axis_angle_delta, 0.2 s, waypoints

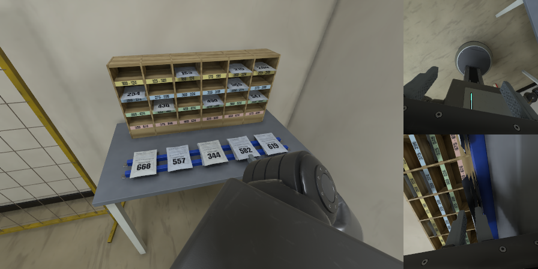R 203 -659 809, 74 -67 0, 0 0 -100, 17. L 300 119 1289, 0 0 -100, 0 -100 0, 110. Base. Head -57 39. Camera 97 -72 1401, 43 -65 -63, -83 -55 0

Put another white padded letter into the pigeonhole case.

right position: 0.0 0.0 0.0; rotation: 0.65 0.73 -0.22 0.1; gripper: 0.0
left position: 0.0 0.0 0.0
base: 0.0 0.0 0.0
